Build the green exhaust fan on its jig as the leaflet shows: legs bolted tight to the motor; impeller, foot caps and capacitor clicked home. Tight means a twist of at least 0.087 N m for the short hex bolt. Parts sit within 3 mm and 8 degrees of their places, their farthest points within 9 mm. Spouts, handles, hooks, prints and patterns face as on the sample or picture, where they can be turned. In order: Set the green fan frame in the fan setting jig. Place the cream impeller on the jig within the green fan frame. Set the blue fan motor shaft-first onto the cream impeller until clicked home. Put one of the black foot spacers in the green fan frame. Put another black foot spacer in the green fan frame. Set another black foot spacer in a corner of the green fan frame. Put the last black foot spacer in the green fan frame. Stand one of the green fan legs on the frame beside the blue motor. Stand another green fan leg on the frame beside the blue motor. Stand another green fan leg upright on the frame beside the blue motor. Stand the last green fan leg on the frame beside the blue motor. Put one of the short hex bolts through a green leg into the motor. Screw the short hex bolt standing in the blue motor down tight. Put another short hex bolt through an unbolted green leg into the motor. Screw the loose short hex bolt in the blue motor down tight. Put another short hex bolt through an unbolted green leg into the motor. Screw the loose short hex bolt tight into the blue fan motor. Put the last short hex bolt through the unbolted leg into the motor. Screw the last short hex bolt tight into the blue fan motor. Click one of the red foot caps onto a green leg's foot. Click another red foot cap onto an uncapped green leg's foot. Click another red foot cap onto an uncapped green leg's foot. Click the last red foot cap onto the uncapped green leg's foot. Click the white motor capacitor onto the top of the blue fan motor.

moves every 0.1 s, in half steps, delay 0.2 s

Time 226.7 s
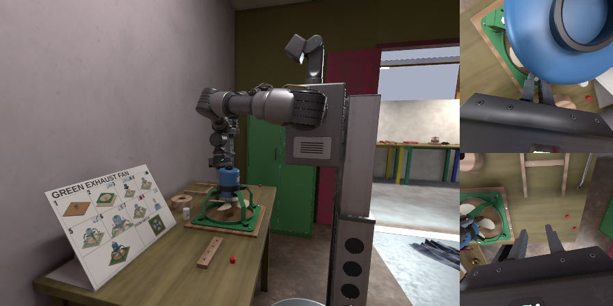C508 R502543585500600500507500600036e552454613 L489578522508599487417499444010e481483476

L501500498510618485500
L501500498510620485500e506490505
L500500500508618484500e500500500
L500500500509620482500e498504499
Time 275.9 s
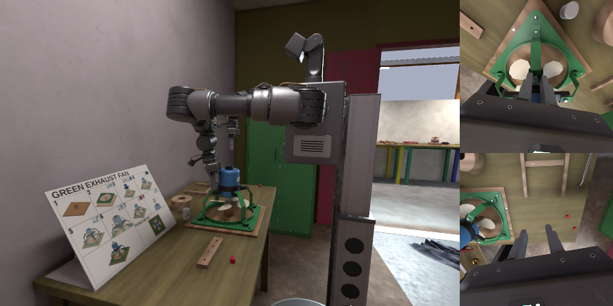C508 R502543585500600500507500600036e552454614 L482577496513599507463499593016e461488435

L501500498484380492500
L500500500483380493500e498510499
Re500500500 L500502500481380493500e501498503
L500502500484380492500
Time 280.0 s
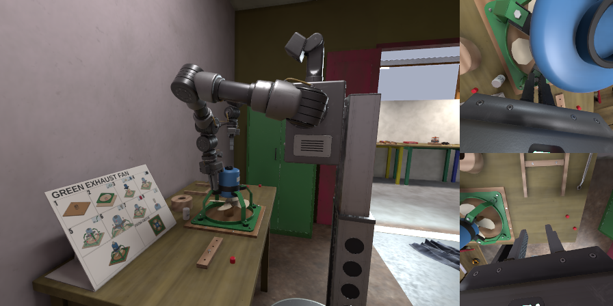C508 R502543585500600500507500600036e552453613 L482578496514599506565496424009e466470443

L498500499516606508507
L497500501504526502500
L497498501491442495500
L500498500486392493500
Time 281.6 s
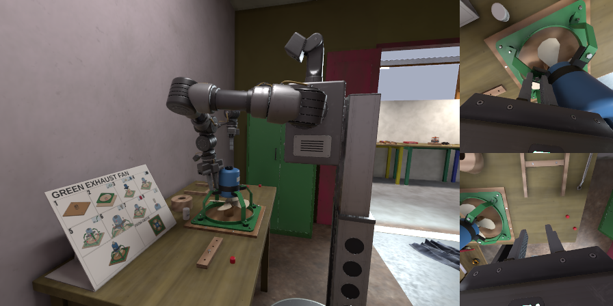C508 R502543585500600500507500600036e552453613 L482577496514599506570486570016e462481437

L501500498484382492500
L500500500484378492500e498516495
L502500501483380493500
L500500500481380493500
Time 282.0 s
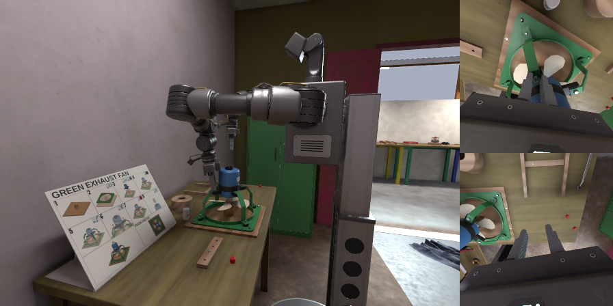C508 R502543585500600500507500600036e552453613 L482577496514599507494494600016e462487435

L500502500482382491500e498510499
L500502500484382492500e500498500
L500502500484380492500
Re500498500 L503500499484380492500e500502500
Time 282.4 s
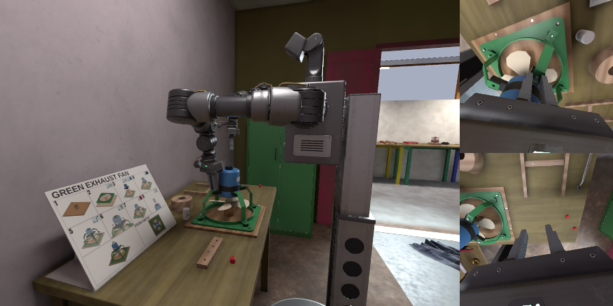C508 R502543585500600500507500600036e552453613 L482577496514599506423507563016e461490435

L501502498482378491500e500498500
L500502500481380493500
L500504500482380491500
Re499500502 L500500500484380492500e500504500
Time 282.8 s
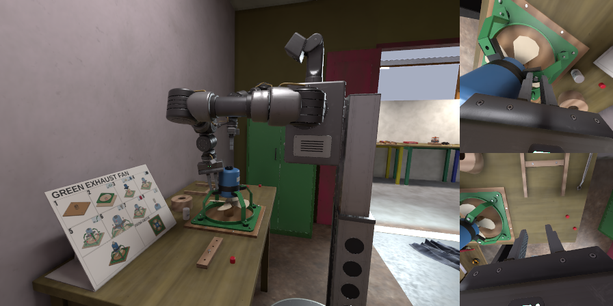C508 R502543585500600500507500600036e552453613 L482578496514599507402515485016e461489435

L499500497485388494492e500490500
L501500498488428496500
L502500501496472498500
hold
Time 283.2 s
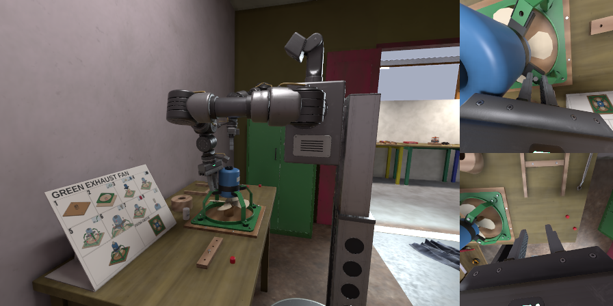C508 R502543585500600500507500600036e552454614 L482578496513599506442513419013e461490435

hold
hold
hold
hold
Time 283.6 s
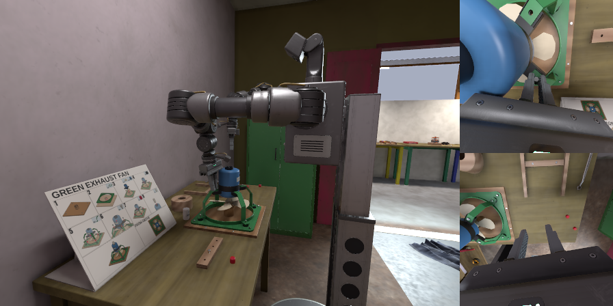C508 R502543585500600500507500600036e552454614 L482578496514599506446513417010e461490435

L500500500508546502500
L500500500513592505500
L500500500517618507500e500474504
L500500500516620508500
L498500499518620509500
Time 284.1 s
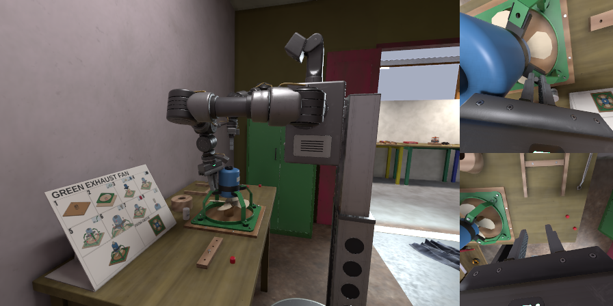C508 R502543585500600500507500600036e552454614 L482578496514599507432514428010e461489435

L498500499519620507500
L498500499517620507500e504474509
L498500499516620508500
L498500499516620508500
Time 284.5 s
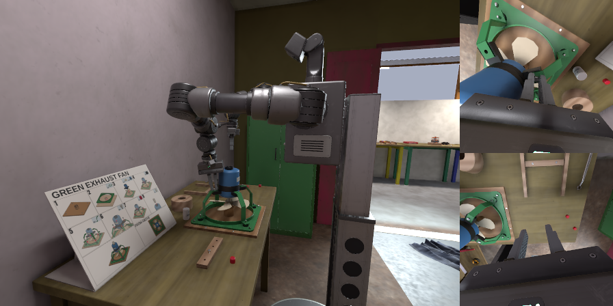C508 R502543585500600500507500600036e552454614 L482578496514599507402513513010e462485436

L498500499518620509500
L498500499519620507500e506474510
L500500500518620509500
L500500500516620508500
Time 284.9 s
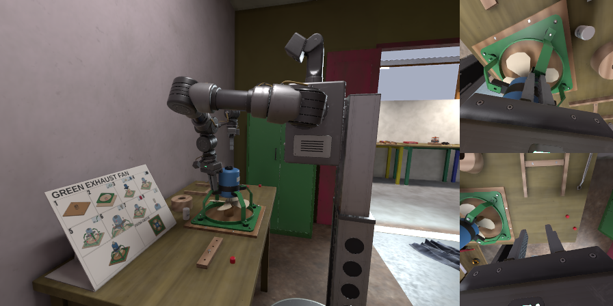C508 R502543585500600500507500600036e552454614 L482578496514599506435504576009e463480438

L500498500516620508500
L500498500516620508500e506476510
L498500499519620507500
L498500499519620507500e510470512
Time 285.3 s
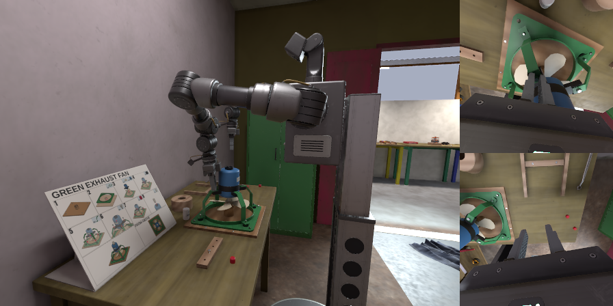C508 R502543585500600500507500600036e552454614 L482578496514599506523491597009e464475441

L498500499519620507500
L500500500518620509500e503492504
L500500500516618508500
L500500500517618507500e497506496
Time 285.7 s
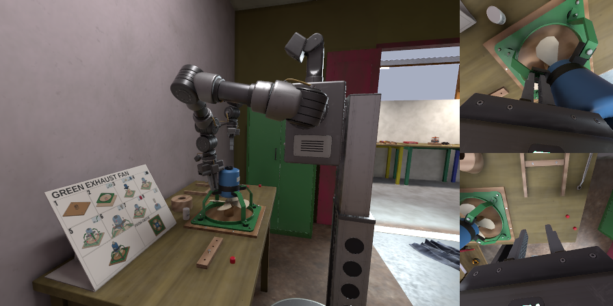C508 R502543585500600500507500600036e552454614 L482578496514599506587485547009e466470443

L500500500517620507500
L500500500519622507500e501496498
L500500500519622507500e499502497
L500500500517620507500
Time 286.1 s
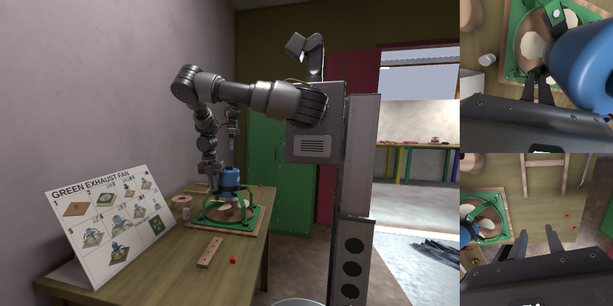C508 R502543585500600500507500600036e552454614 L482578496514599506594489468009e466470443

L500500500516618508500e497506496
L500500500516620508500
L500500500515606506507
L500498500504528502500
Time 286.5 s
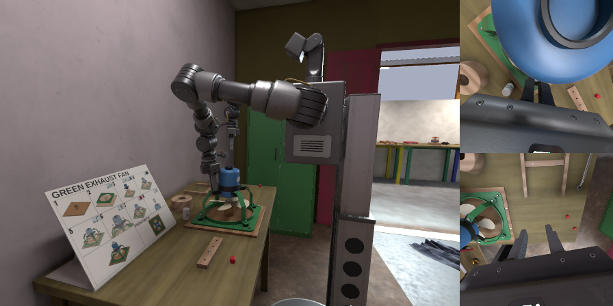C508 R502543585500600500507500600036e552454614 L482578496514599506540500408009e466470444

L500498500493444496500
L498498499486392493500
L498498499484380492500
L501498498483380493500
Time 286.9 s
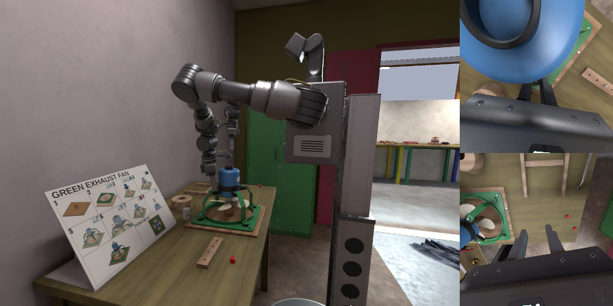C508 R502543585500600500507500600036e552454614 L482578496514599506515504401016e466470443

L501498498483378493500
L500498500484378492500e496516491
L500498500484380492500
L500498500482380491500
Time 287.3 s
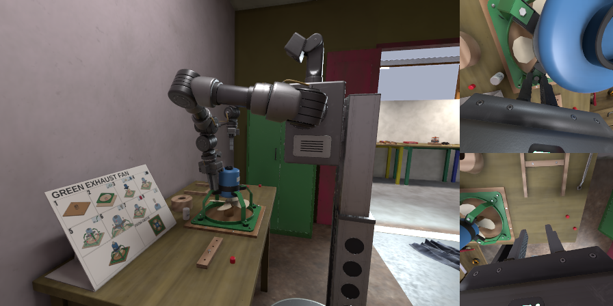C508 R502543585500600500507500600036e552454614 L482577496514599507583492445016e464475440

L500500500482380491500
L500500500483380493500
L502500501483380493500
L500498500483380493500
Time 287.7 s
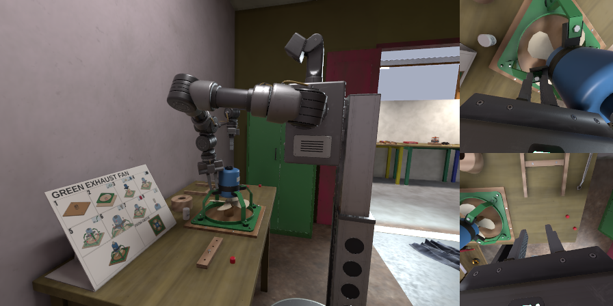C508 R502543585500600500507500600036e552454614 L482577496514599507596485525016e463479438

L500500500482380491500e497522494
L500500500482380491500
L501500498484380492500
L500500500483380493500e497520494
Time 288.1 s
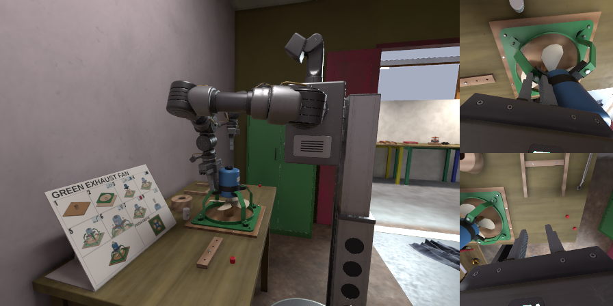C508 R502543585500600500507500600036e552454614 L482577496514599507545488588016e462484436

L500500500483380493500
L500500500482380491500
L502500501484380492500e498500499
L501502498482380491500e499492502
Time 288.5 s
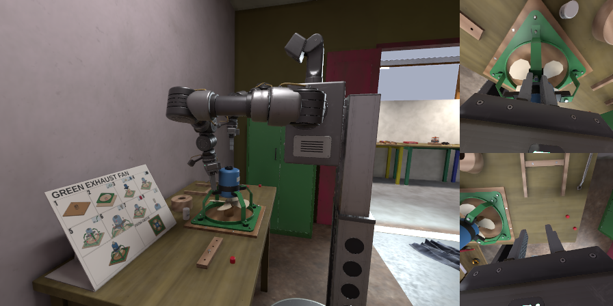C508 R502543585500600500507500600036e552454614 L482577496513599507464499593016e461488435

L500498500483380493500
Re500504500 L501500498482378491500e500498500
L500500500484378492500
Re502502501 L500500500484380492500e500504500
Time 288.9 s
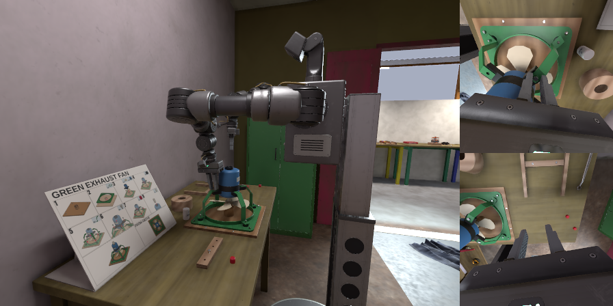C508 R502543585500600500507500600036e552454614 L482577496514599506408510537016e461489435

Re502500501 L503502499482380491500e501502503
Re500500500 L500502500481382493500e500494504
L500502500483386493500
L502504501489424494500
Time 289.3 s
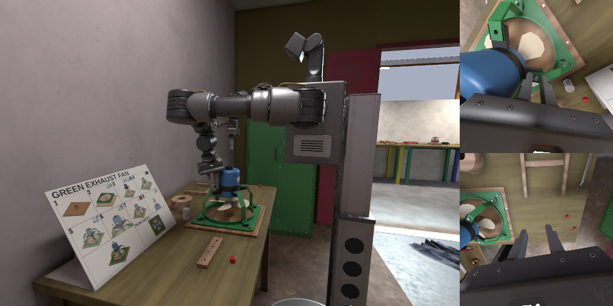C508 R502543585500600500507500600036e552454614 L482577496514599507412515456016e461489435

L502506501496466498500
hold
L501502498500500500492
L501502498500504500500
